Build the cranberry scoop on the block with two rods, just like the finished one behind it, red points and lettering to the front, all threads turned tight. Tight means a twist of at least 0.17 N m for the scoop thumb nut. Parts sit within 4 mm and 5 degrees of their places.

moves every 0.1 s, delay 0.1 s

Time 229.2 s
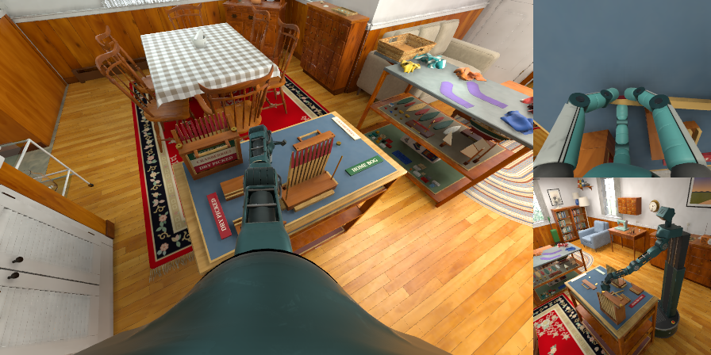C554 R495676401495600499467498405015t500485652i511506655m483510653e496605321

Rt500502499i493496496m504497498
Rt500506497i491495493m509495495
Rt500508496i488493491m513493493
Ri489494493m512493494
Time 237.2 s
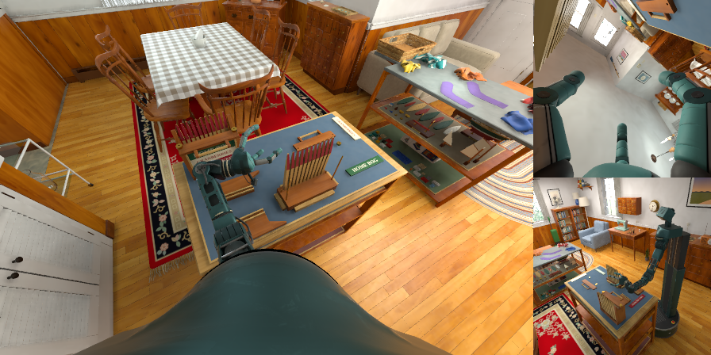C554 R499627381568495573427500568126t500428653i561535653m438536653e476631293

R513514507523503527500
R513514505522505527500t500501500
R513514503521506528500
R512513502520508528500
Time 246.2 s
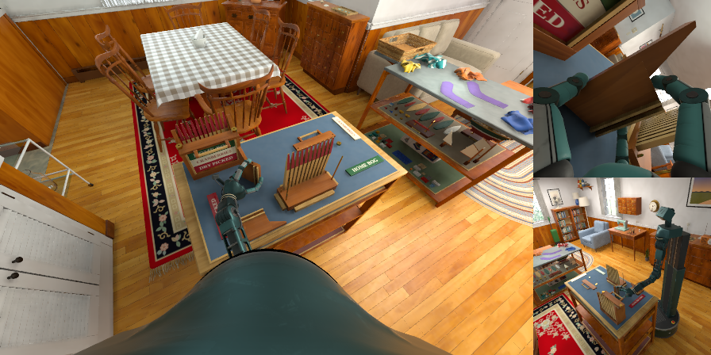C554 R482660375549501587575449458103t500437653i548528653m448530652e494649257

Rt499516500i492493500m516480499
Rt499516500i492493500m517480499
Rt499512501i494495500m513485500
Rt500504500i498498500m504495500
Rt500499500i501500500m499500500
Rt500499500i501501500
Rt500499500i502501500m499501500
Rt500498500i502501500m498501500
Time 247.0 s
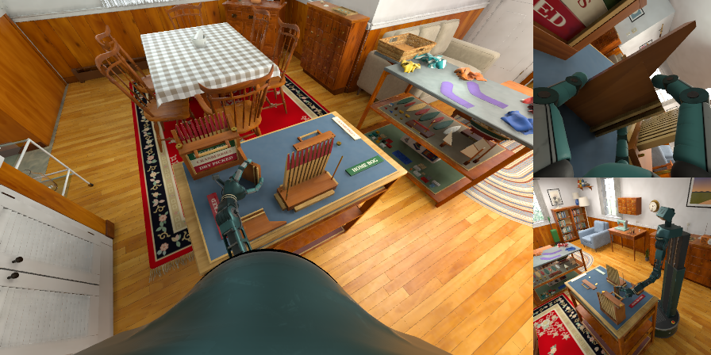C554 R482660375549501587575449458108t500435653i550529653m446531652e494649257

Rt500495500i506504500m495503500
Rt500491500i511506500m490506500
Rt500495500m493504500
Rm497502500
Rt500501500
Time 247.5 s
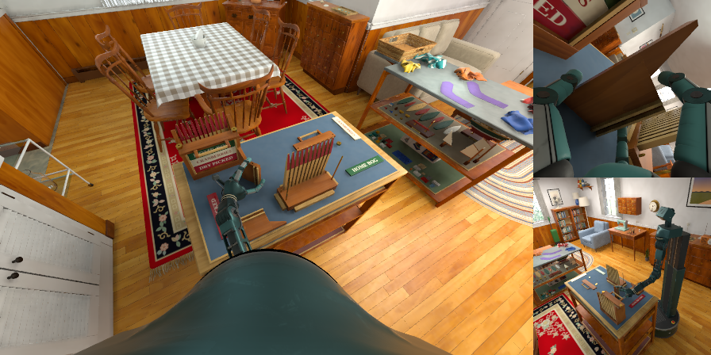C554 R482660375549501587575449458126t500427653i560535653m437536653e494649257

hold
R499500499
R496498492
R492496485t500504500i499499500m502499500
R490495481t500509500i494497500m507496500
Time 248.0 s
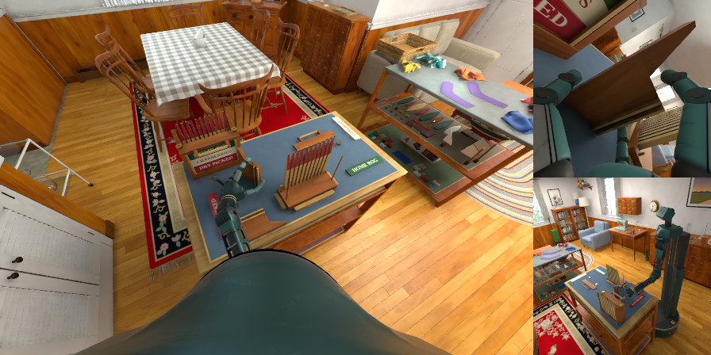C554 R480660372549501587575449459126t500428653i561535653m438536653e495649255

R490495482t500512500i491495500m510494500
R494497488i491495500m510494500
Rt500506500i491495500m510494500
Rt500504500i491495500m510494500
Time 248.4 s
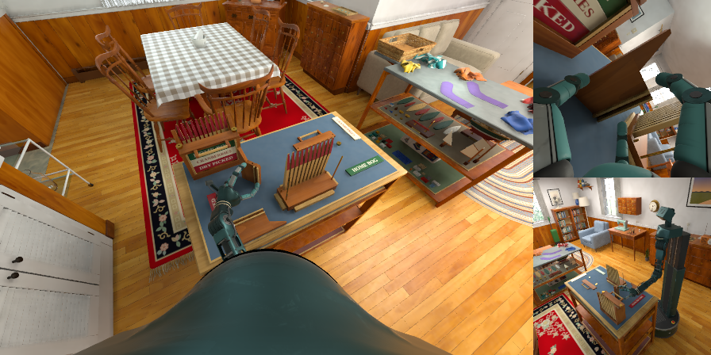C554 R477658366549501587575449458104t500440653i552530653m448530653e496650252

Rt500504500i490494500m510494500
Rt500506500i490494500m510494500
Rt500508500i490494500m510494500
Rt500508500i490494500m510494500
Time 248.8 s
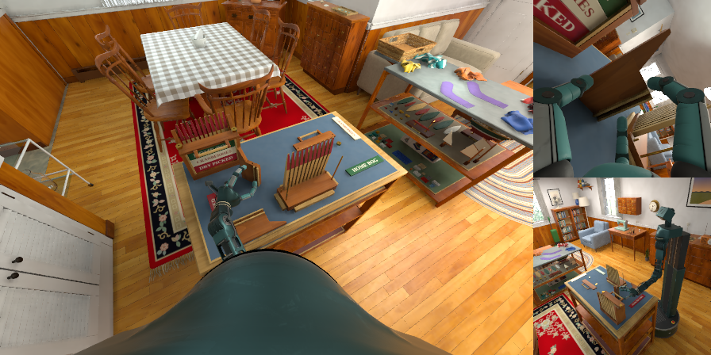C554 R477658366549501587575449458082t500446653i541523653m460523653e496650252

Rt500511500i489494500m511494500
Rt500512500i489494500m511494500
R500499500t500512500i495497500m505497500
R500495500t500513500i495497500m504497500e500495500
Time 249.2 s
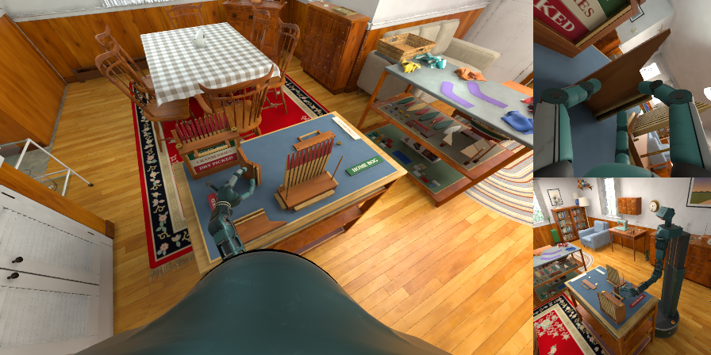C554 R477658366549501587575449458054t500460653i528516653m472516653e496650252

R500488500t500503499i495497498m504498498e500488500
R500482500t500508497i486492495m514492495e500482500
R500477500t500504500i499500500m501500500e500480500
R500475500t500508499i494496498m506497498e500479500
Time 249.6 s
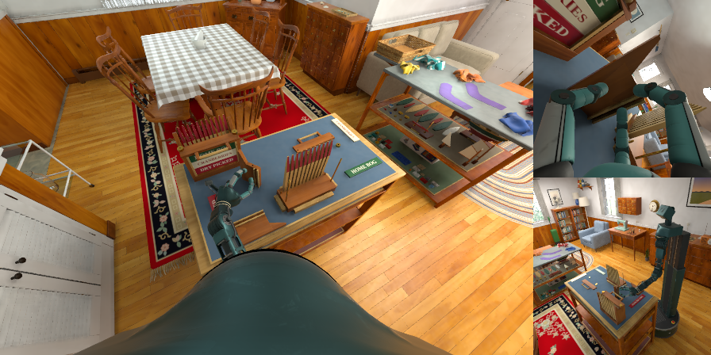C554 R477658366549501587575449458034t500470651i519511650m481511650e496649252

R500476500t500513496i488493494m512493494e500479500
R500478500t500499501i504503502m496503502e500479500
R500480500i509505503e500479500
R500480500e500479500
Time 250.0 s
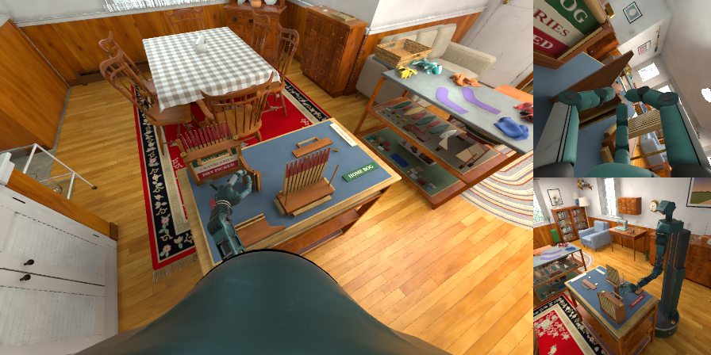C554 R477656366549501587575449458025t500476651i517510650m483510650e496649252

R500479500e500479500
R500479500m498501500e500479500
R500479500e500479499
R500480500e500479499
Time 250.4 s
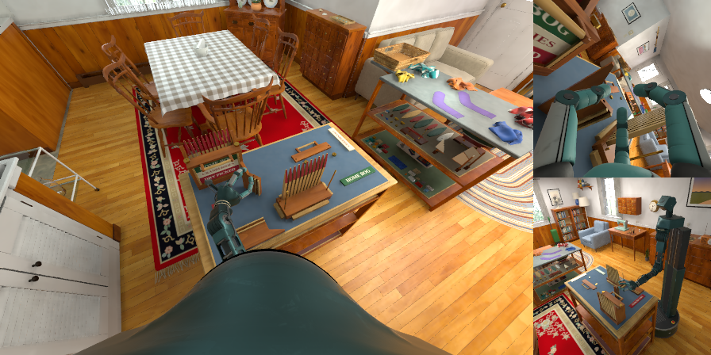C554 R477657366549501587575449458040t500472653i525514652m476514653e496649252

R500480500e500479499
R500481500e500479499
R500484500e500479499
R500490500e500485499
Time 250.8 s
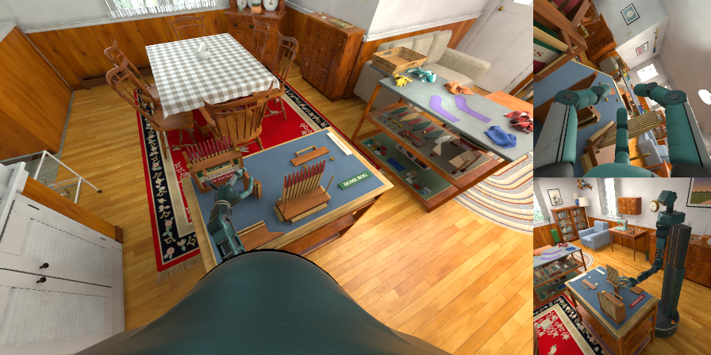C554 R477657366549501587575449458041t500472653i525514652m475514652e496649252

hold
hold
hold
hold
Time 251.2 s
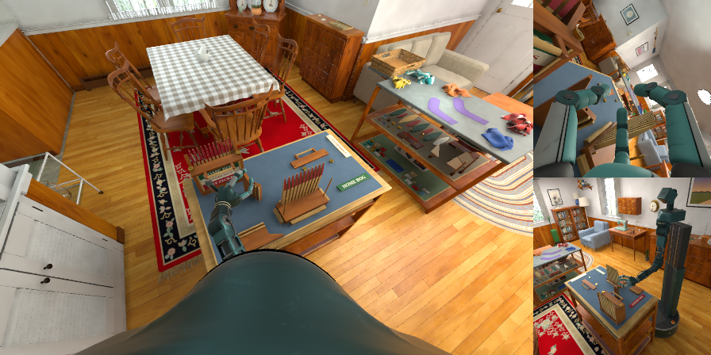C554 R477658366549501587575449458041t500472653i525514652m475514652e496650252

R503500501498502505500
R505501503495504511500
R507501504492507517500
R509501505490510521500
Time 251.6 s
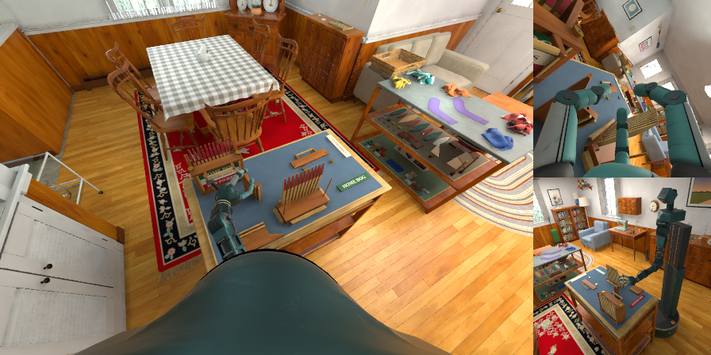C554 R479659367552510585579455458041t500472653i525514652m475514652e495650254

R510502506489511524500
R511503506488511526500
R511503506487511526500
R510502506487511526500
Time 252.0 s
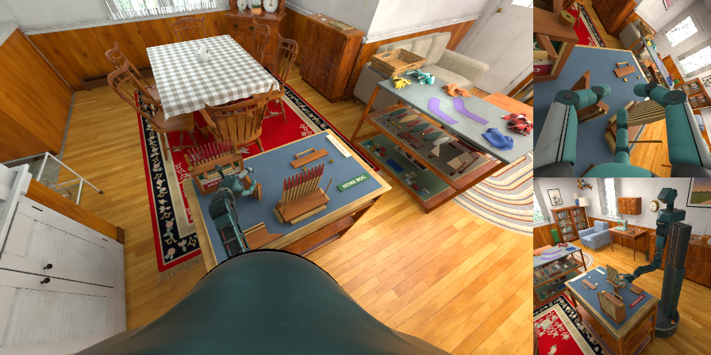C554 R483661369554544572584478450041t500472653i525514652m475514652e493648262

R510503506487510527500
R509504507486510527500
R508504508486510526500
R507505508486510526500
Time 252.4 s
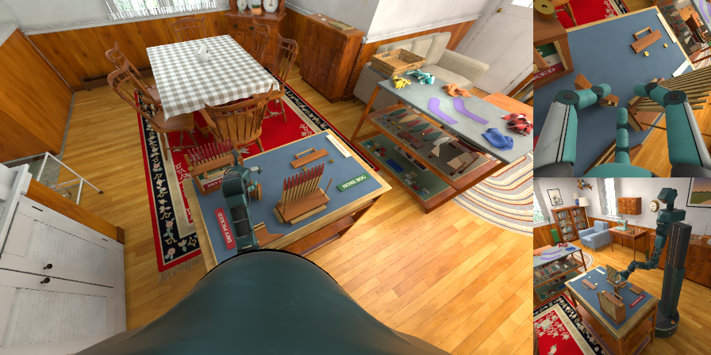C554 R487664371540576551580500439041t500472653i525514652m475514652e493645274

R507505508486510526500
R506506508485509526500
R505506508485509526500
R505506508485510526500
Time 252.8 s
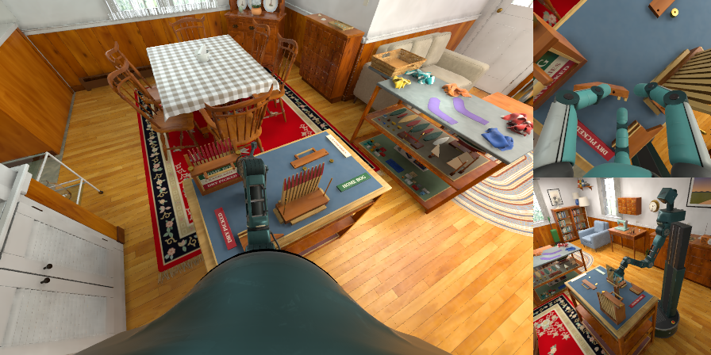C554 R488667374511595528567514427041t500472653i525514652m475514652e498640286

R503506507486509525500
R502508506487508523500
R499515504491506516500
R495522503495504509500
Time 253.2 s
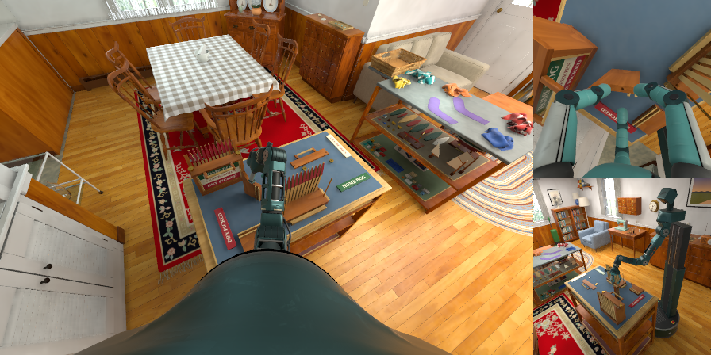C554 R489670376479597509551519416041t500472653i525514652m475514652e504635293

R494520501
R496513500500500501500
R498507500
hold
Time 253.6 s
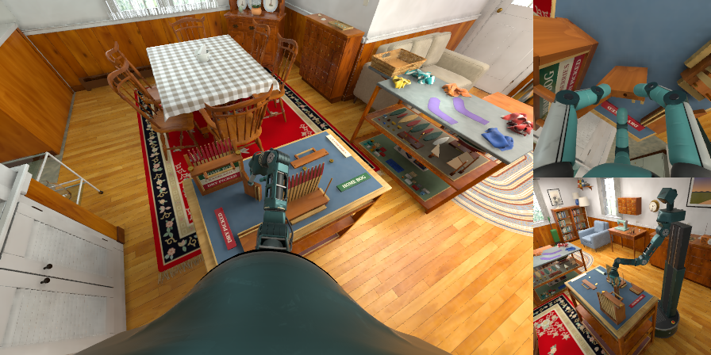C554 R487678377474596506548519414041t500472653i525514652m475514652e505635293

hold
hold
R499505500
R497511500
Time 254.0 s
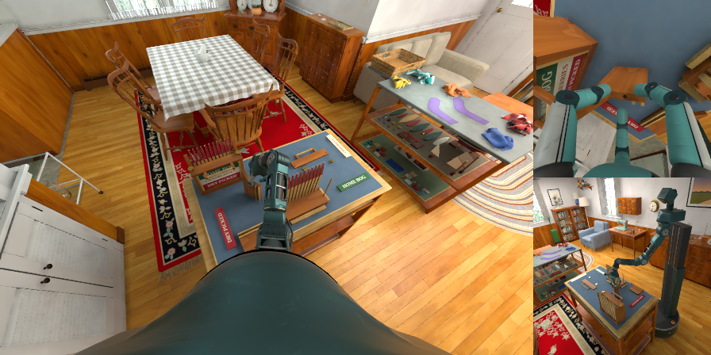C554 R486678377474596507548519414041t500472653i525514652m475514652e504635293

R496513500
R496513501
R497512501499500500500
R497511501
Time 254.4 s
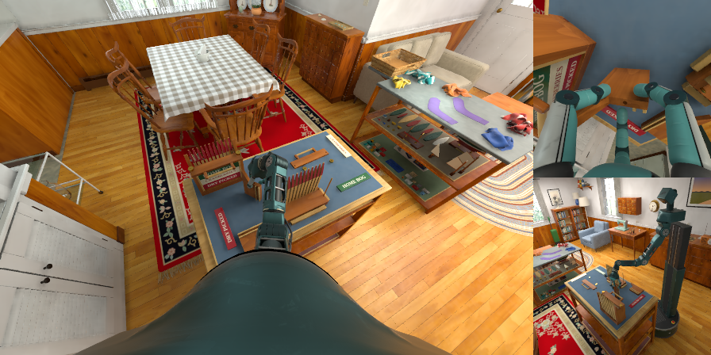C554 R485684377474596506548519414041t500472653i525514652m475514652e504635293

R498506500
hold
hold
Rt500503500i498499500m502499500
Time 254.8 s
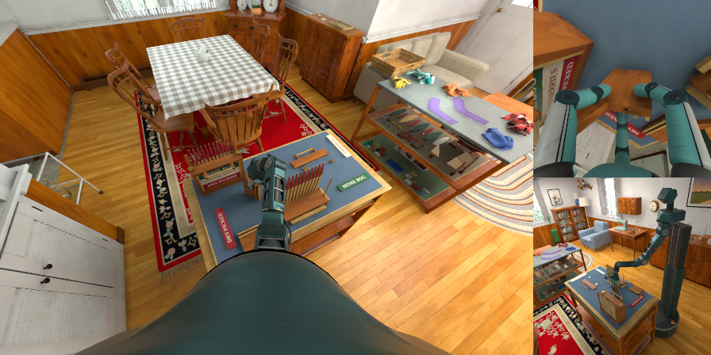C554 R484686377474596506548518414041t500472653i525514652m475514652e503635293

Rt500506500i496498500m504498500
hold
Rt500505500i496498500m504498500
Rt500505500i496498500m504498500
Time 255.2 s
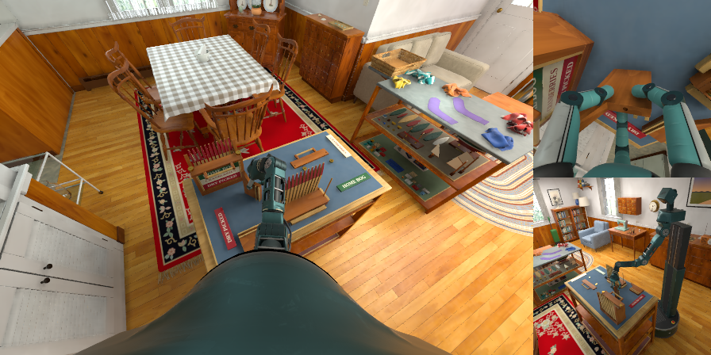C554 R484686377474596506548518414031t500478653i521512652m479512652e503635293

R500500500t500505500i496498500m504498500
Rt500505500i496498500m504498500
Rt500506500i496498500m504497500
Rt500500499i496498500m500500499
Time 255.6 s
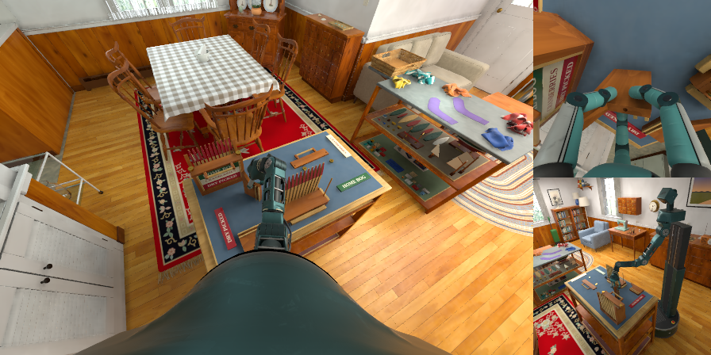C554 R484686377474596506548518414022t500483653i517510652m482511653e503635293

Rt500499499i496497500m500500499
Ri495497500
Ri495497500
R500500500i495497499
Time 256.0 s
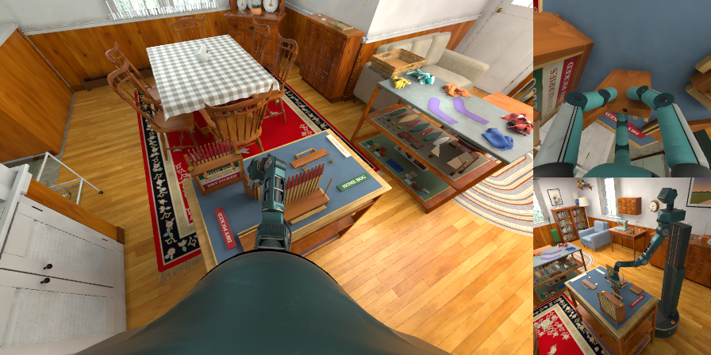C554 R484686377474596506548518414021t500482652i514508653m480511653e503635293

Ri494496499m501500500
Rt500502499i495497497m504497498
Rt500508496i489493493m512493494
Rt500513494i483490488m519489490
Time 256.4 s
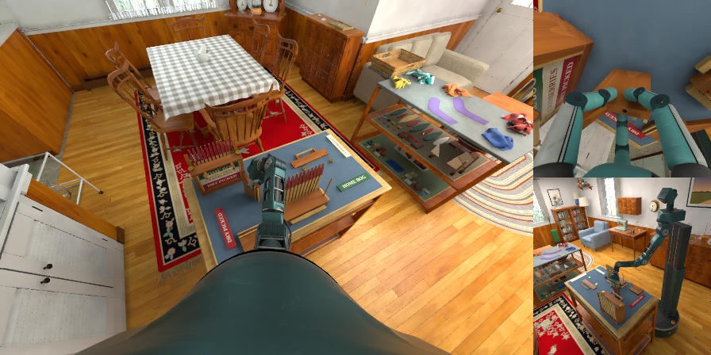C554 R484686377474596506548518414016t500485651i510506652m480511652e503635293

Rt500512494i483490488m520488489
hold
Rt500506497
hold
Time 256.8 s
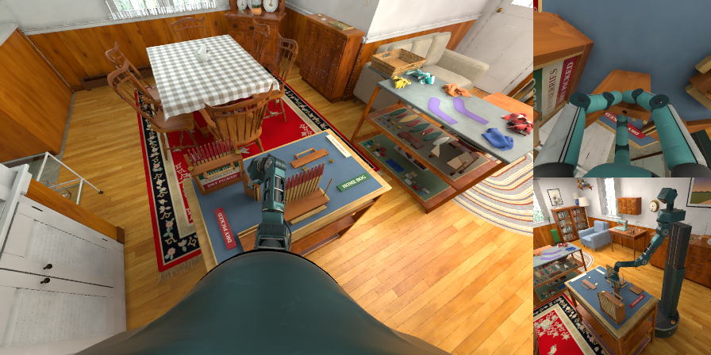C554 R484686377474596506548518414010t500491648i507504650m480511652e503635293

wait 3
R500499500
hold
hold
R501489501
R503479501
R509472503501501500500
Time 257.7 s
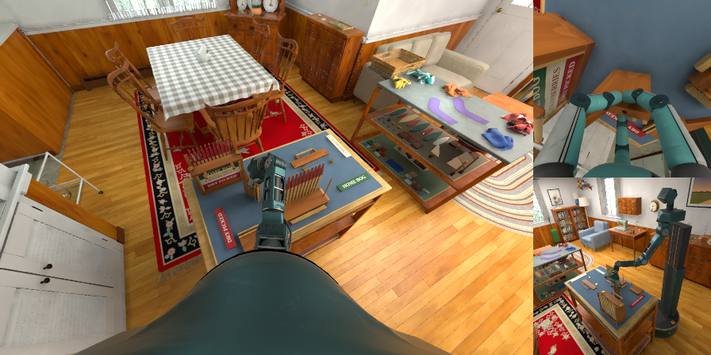C554 R485682377474596506548518414010t500491648i507504650m480511652e504635293

R515469505501502500500
R520468507501503501500
R524469507501504501500
R525471507501504501500
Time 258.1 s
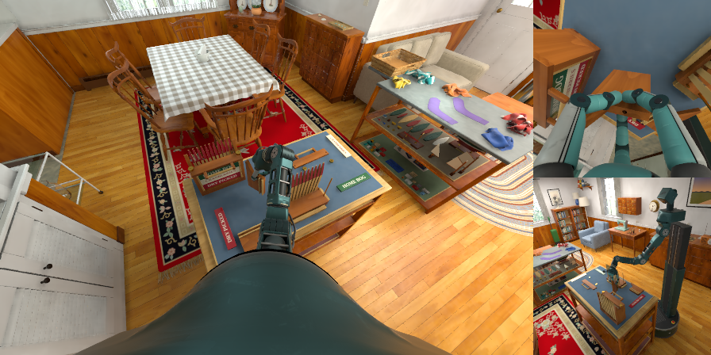C554 R493669380473596509544520413010t500491648i507504650m480511652e507632296

R526471508502504500500
R525471507502504500500
R525470506502504500500
R526471505501504501500
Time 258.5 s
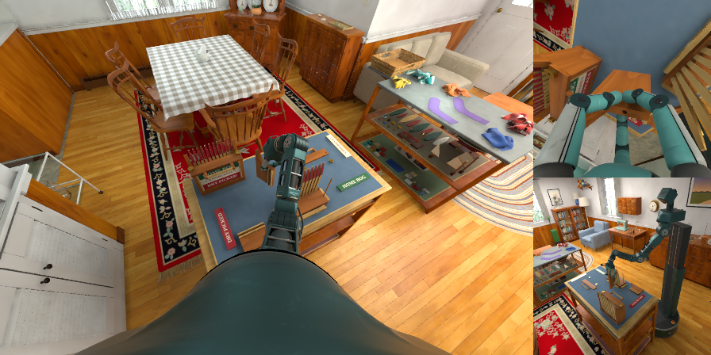C554 R504656383474596513539523411010t500491648i507504650m480511652e513629300

R526471506501504501500
R526471505502504500500
R526471505502504500500
R526471504502505500500
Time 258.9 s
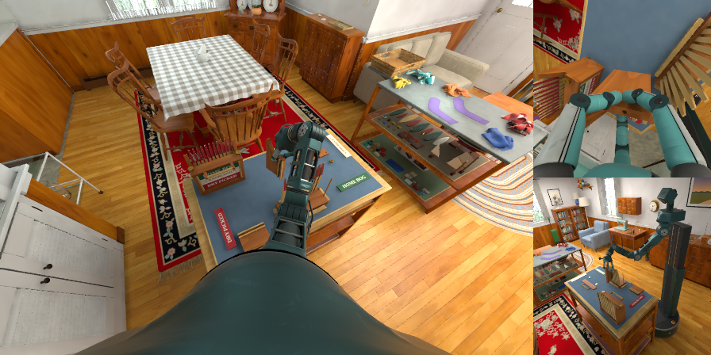C554 R515644386474595517533525409010t500491648i507504650m480511652e519623304

R526471503501505500500
R527472502501505500500
R527472502502504500500
R528473501502504500500
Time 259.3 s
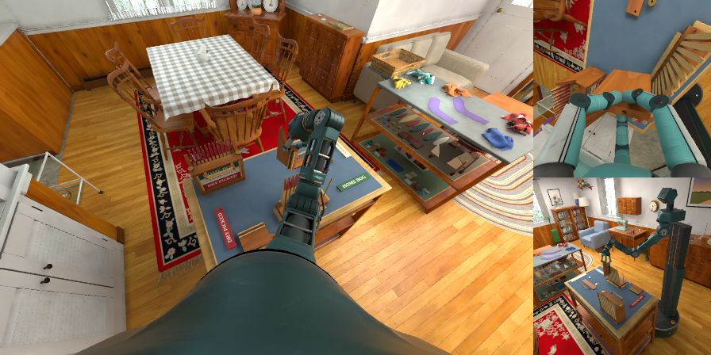C554 R527632387475595521526528408010t500491648i507504650m480511652e525617307

R529473500501505499500
R530475498501506499500
R531477497501506499500
R532480494501505499500
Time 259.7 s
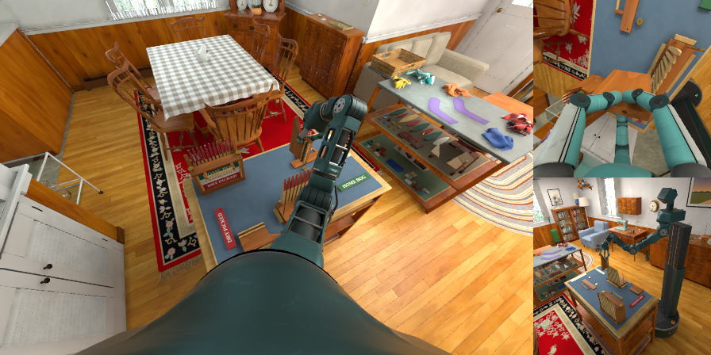C554 R540621387478594525519529406010t500491648i507504650m480511652e532611309

R533483492500505499500
R535487490499506499500
R536491488498506499500
R535497485498506499500
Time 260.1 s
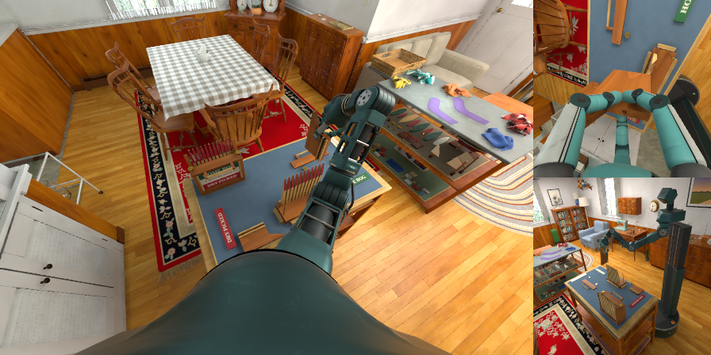C554 R555615383481595525511527405010t500491648i507504650m480511652e540606308

R534501484498506499500
R533507484497507500500
R530514484496507500500
R524523485496506501500
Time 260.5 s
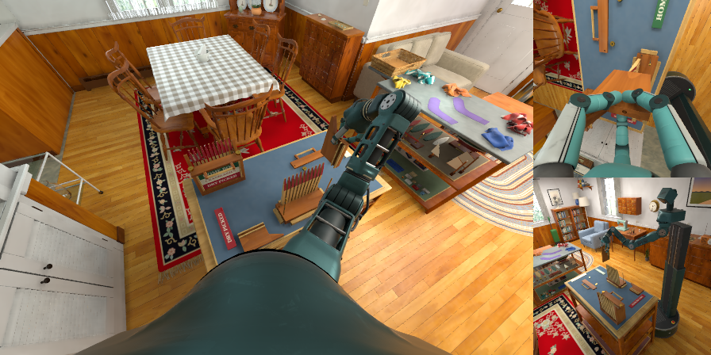C554 R570618376484596523502523403010t500491648i507504650m480511652e546606304

R517529488496505502500
R508531495497504502500
R501530500498502502500
R497522503499501501500
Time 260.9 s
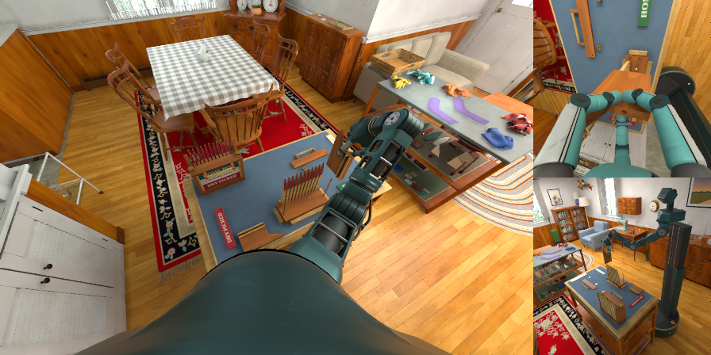C554 R574632373482596519496519402010t500491648i507504650m480511652e546610300

R497513504
R498505502
hold
hold
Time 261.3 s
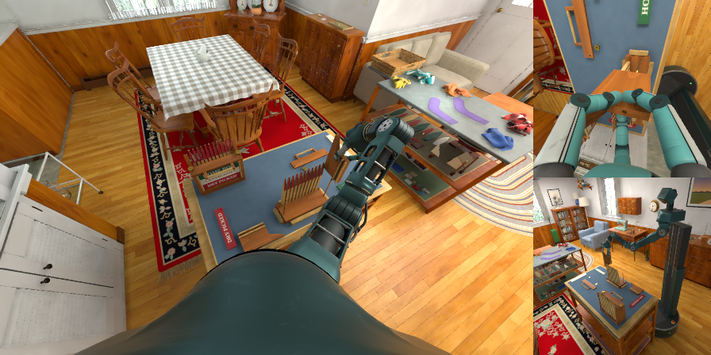C554 R574635374482597519495518402010t500491648i507504650m480511652e545612300

R500501500
R500504500500499501500
R499506500
R500505500501499500500
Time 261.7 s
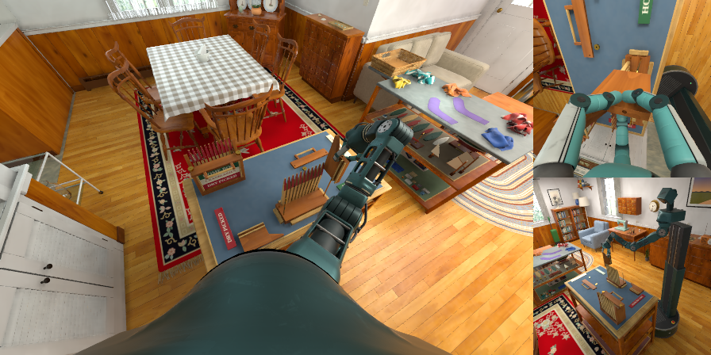C554 R574637374481596519496518402010t500491648i507504650m480511652e545612299

R500505500
R500504499
R500504499
R500504500
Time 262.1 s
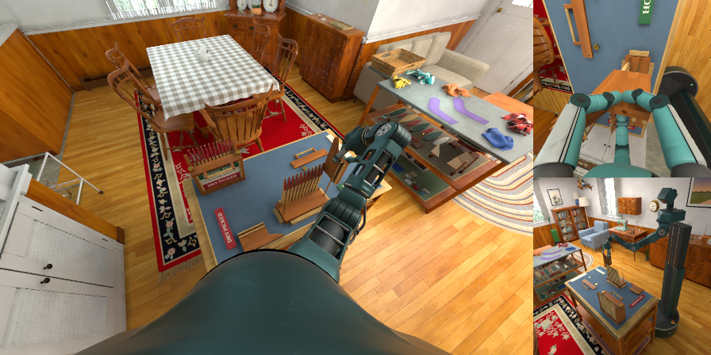C554 R574639374481596519497519402010t500491648i507504650m480511652e545613299

R500503500
hold
hold
hold
R500508500
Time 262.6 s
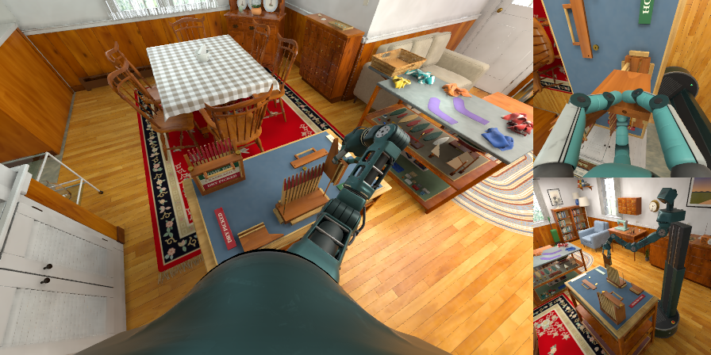C554 R574640374481596519496519402010t500491648i507504650m480511652e545614298

R500518500499499501500
R499526500i486492490
R500531499500500500500
R500534499
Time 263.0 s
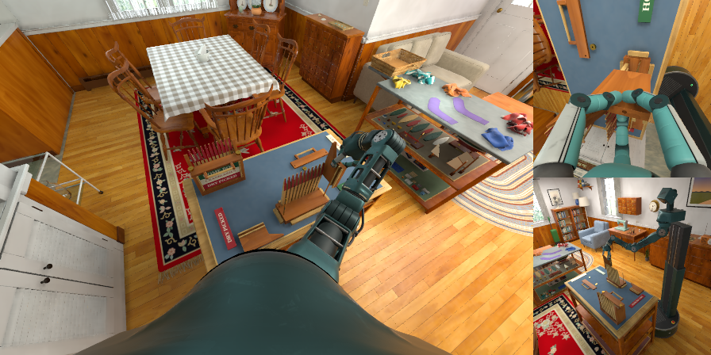C554 R573649374480596518497518402010t500491648i507504650m480512652e544616297

R500533500
R499533500
R500534500
R500533499
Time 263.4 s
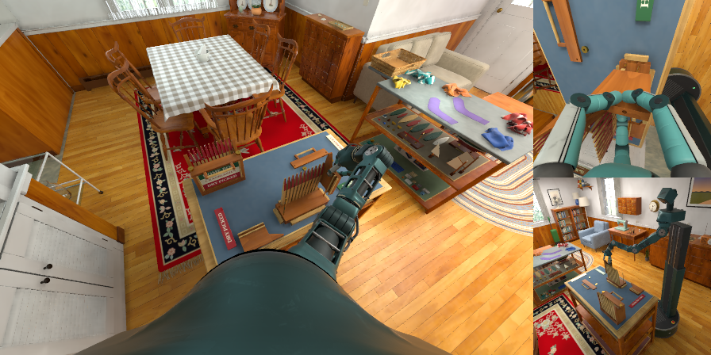C554 R573664374480596518497518402010t500491648i507504650m480512652e542619295

R500530499
R500524500
R500517500
R500508500
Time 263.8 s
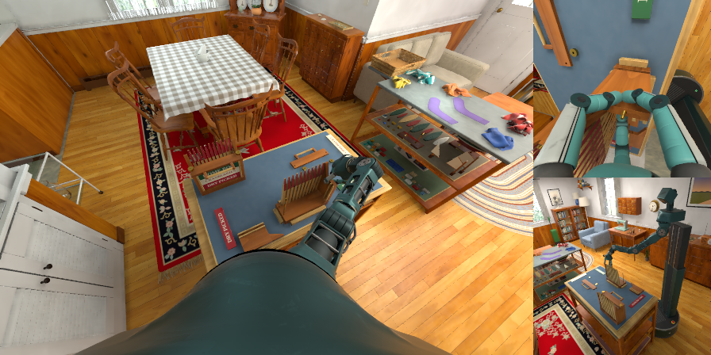C554 R573676374480596518497518402010t500491648i507504650m480512652e542619295

hold
hold
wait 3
R499501499
hold
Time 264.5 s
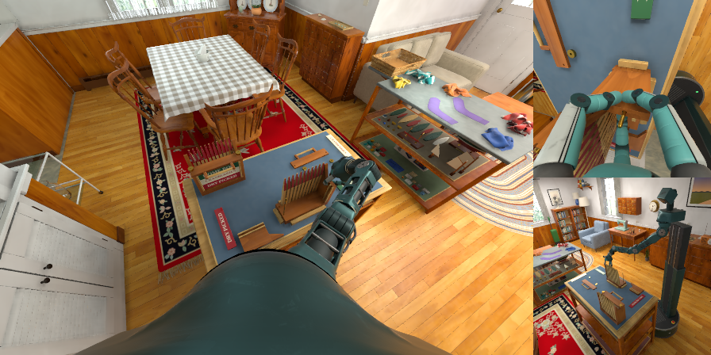C554 R574677374481596519497518402010t500491648i507504650m480512652e542619295

R500501500
hold
hold
Rt500503498i489493492m519489490
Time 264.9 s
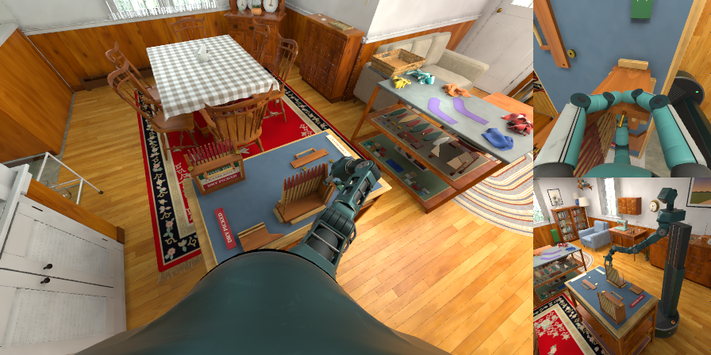C554 R574677374481596519497518402010t500491648i507504650m480512652e542619295

Rt500494501i499500498m510494495
Rt500485504i512507502m500500499
Rt500482504i517510503m497502500
Rt500485504i517510503m496503501
Rt500493501i510506501
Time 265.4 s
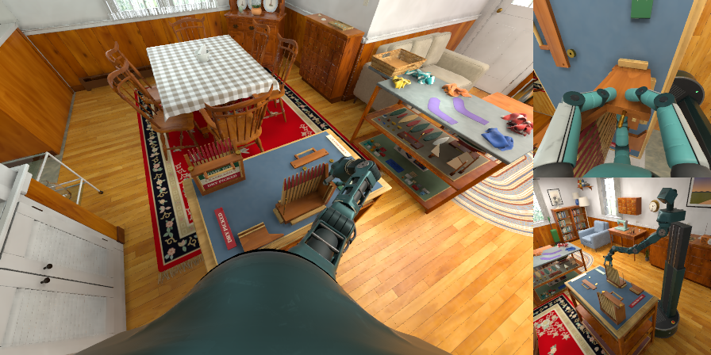C554 R574678374481596519497518402031t500476652i519511652m479512652e542619295

Rt500499500i503502500m498501500
hold
Ri499499500
hold
R500497499
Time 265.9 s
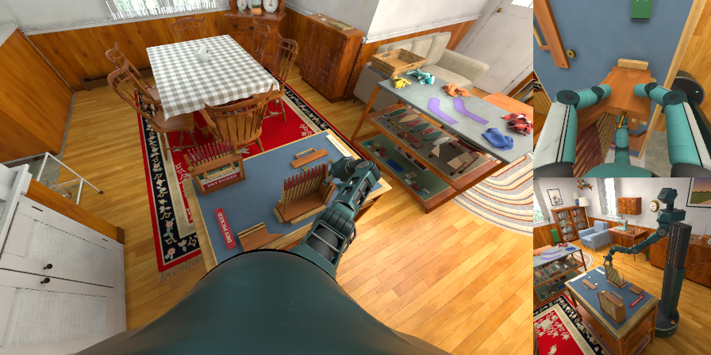C554 R574678374481596519497518402039t500472652i524514652m476514652e542619295

R502491498
R504484497
R505478496
R504471494500499500500t500494500i505503500m495503500
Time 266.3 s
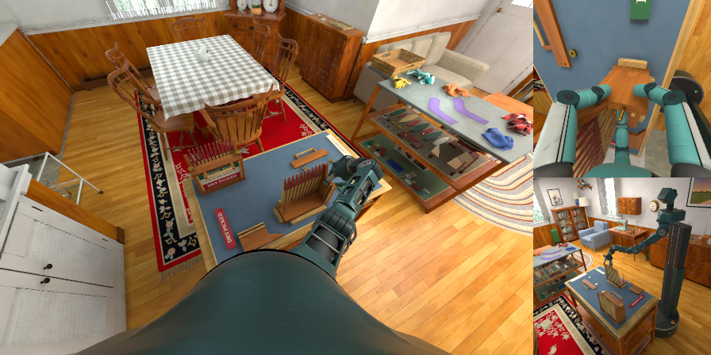C554 R575673373481596519497518402039t500473652i524514652m476514652e543620294

R503464491501498500500t500488500i510506500m490506500
R498462487503496500500t500484500i514508500m486508500
R489463482504492501500t500483500i516509500m485509500
R478467480504489501500t500483500i516509500m484509500
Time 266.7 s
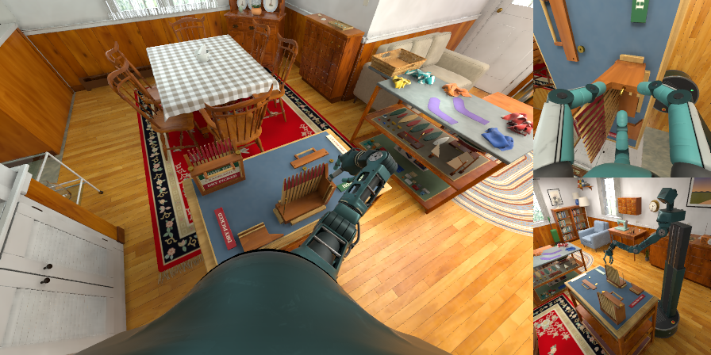C554 R575658368480596521502522402064t500459652i535520653m465520653e543622291

R469473479503488500500t500482500i516509500m484509500
R463482479502487499500t500482500i516509500m484509500
R459488481502487499500t500482500i516509500m484509500
R457493482501487499500i512507500m488507500
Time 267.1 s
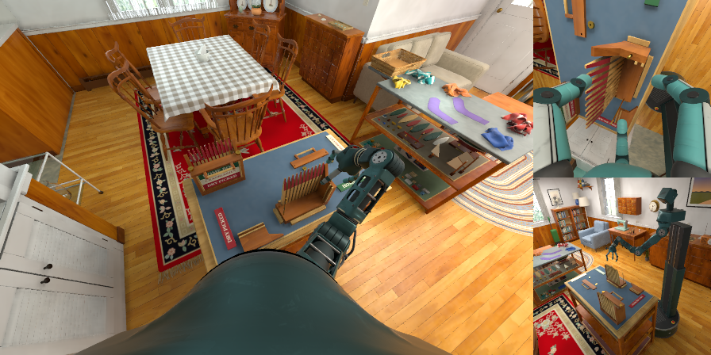C554 R561647359478595522519526405109t500436653i554531653m446531653e538629286

R456497481501487498500
R456500481500487498500
R456503481500487498500
R457506481500488498500
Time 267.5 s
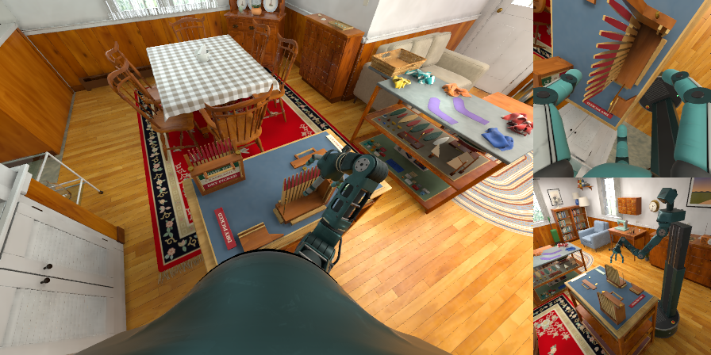C554 R543646351477596519537527411129t500427653i563536653m437536653e529636282

R458510481499489498500
R460514481498489497500
R462518481498489496500
R464523481498490496500
